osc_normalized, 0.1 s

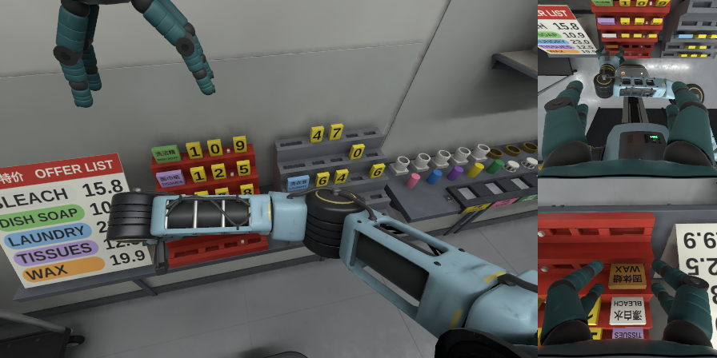R 450 145 913, 42 0 -91, 0 100 0, 62, tips 18 -39 131, 19 39 131, -19 43 131, -19 -43 131. L 418 70 1289, 0 0 -100, 0 -100 0, 112, tips 19 66 131, 19 -66 131, -19 -66 131, -19 66 131. Base. Head -11 49. Camera 130 -14 1421, 65 -13 -75, -20 -98 0

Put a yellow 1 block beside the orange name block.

[-0.031, -0.042, 0.060, 0.000, 0.000, 0.000, -0.05, 0.000, 0.000, 0.000, 0.000, 0.000, 0.000, 0.000, 0.000, 0.000, 0.000, 0.000, 0.000, 0.000, 0.000, 0.000, 0.000, 0.000, 0.000, -1.00, 0.000, 0.000, 0.000, 0.000, 0.000, 0.000, 0.000, 0.000, 0.000, 0.000, 0.000, 0.000, 0.000, 0.000, 0.000, 0.000, 0.000]
